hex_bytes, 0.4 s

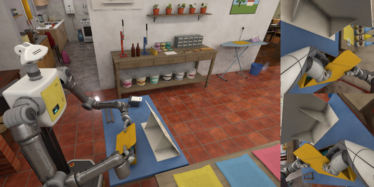R -98 900 707, -39 7 92, 64 74 22, 8, tips 17 38 134, 25 63 135, 6 63 134, -11 62 131. L -109 901 851, -22 7 -97, -67 -74 10, 12, tips 17 -39 133, 25 -68 134, 7 -66 135, -11 -66 132. Base. Camera 1821, 0 54 84, 100 0 0

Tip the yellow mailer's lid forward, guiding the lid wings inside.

85E72575A70E73D54DE6B80B7F47FB8078297FE80081080180080E80086A8E275B8C5710AB7DB980D8588148007E68028067D680D8007F0800800800800
